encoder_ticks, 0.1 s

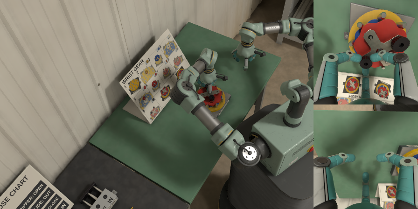R joints 104 40 -94 101 -116 112 122, 500 -201 125, 0 0 -100, 14 99 0, 56, tips 0 -35 137, 31 18 137, -31 18 137. L joints 110 12 -113 87 -94 87 -166, 519 28 83, 0 0 -100, -88 47 0, 23, tips 0 20 131, 16 -9 131, -17 -10 131. Torso joints 304. Base. Camera -390 770 1676, 51 -24 -82, -56 -82 -11
3227,2502,974,3194,730,3327,3432,56,0,-35,137,31,18,137,-31,18,137,3298,2188,761,3040,975,3038,162,23,0,20,131,16,-9,131,-17,-10,131,304,0,0,2048

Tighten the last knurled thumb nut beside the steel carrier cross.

3227,2502,974,3194,730,3326,3432,55,0,-36,137,31,18,137,-31,18,137,3295,2190,768,3041,967,3046,491,26,0,22,131,18,-11,131,-18,-10,131,304,0,0,2048
